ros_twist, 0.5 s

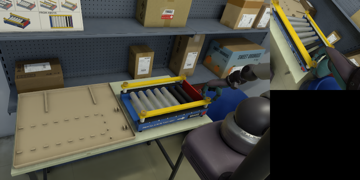R 379 -194 128, 0 0 -100, 88 48 0, 22, tips 15 28 124, 24 64 126, 6 67 126, -10 43 56, -22 41 51. Base. Camera -156 539 710, 71 -38 -59, -39 -91 13

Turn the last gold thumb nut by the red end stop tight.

twist: {linear: {x: 0.003, y: -0.002, z: -0.001}, angular: {x: 0.00, y: 0.01, z: 1.94}}
gripper: {position: 0.034}
thumb: {thumb_x: -0.001, thumb_y: -0.009, thumb_z: 0.000}
index: {index_x: 0.001, index_y: 0.013, index_z: 0.000}
middle: {middle_x: 0.000, middle_y: 0.006, middle_z: -0.002}
ring: {ring_x: 0.001, ring_y: -0.006, ring_z: 0.015}
little: {little_x: 0.001, little_y: -0.004, little_z: 0.010}
cmd_vel: {linear: {x: 0.000, y: 0.000}, angular: {z: 0.000}}
